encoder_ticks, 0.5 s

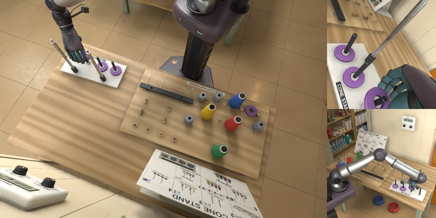R joints 27 67 -29 55 65 83 -124, 583 -290 86, 1 2 -100, 50 86 2, 51, tips 15 13 124, 21 79 125, 3 79 125, -12 72 122, -28 74 109. Torso joints 754. Base. Camera 764 361 871, -27 -20 -94, -65 76 2
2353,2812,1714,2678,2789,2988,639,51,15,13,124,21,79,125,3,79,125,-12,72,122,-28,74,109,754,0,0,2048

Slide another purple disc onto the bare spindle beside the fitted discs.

2357,2870,1718,2665,2812,2956,607,36,16,28,123,20,69,123,4,73,124,-12,73,122,-28,74,109,754,0,0,2048
